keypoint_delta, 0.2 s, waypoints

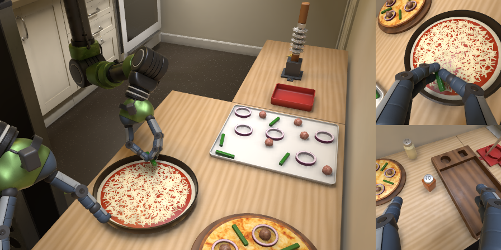R -181 412 308, 44 74 -51, -68 -10 -73, 126, tips 0 -75 146, 12 74 147, -12 74 147. L -97 573 691, 30 73 -61, -95 30 -10, 0, tips 0 9 146, 12 -6 146, -12 -11 147. Base. Camera 1439, 0 57 82, 100 0 0

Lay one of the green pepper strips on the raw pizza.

R500500500 L473507489500498498492501496t500497499i500500500m500505498 B500500500
